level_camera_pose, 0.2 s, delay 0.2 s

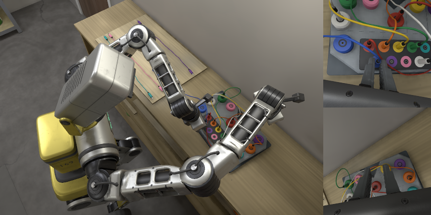R 369 731 418, 36 88 31, 34 18 -92, 24. L 163 863 445, 49 86 17, 33 0 -94, 11. Base. Camera 928, -1 86 51, 100 1 0
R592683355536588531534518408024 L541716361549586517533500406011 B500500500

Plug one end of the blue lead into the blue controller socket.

L541720361548586516533500405000
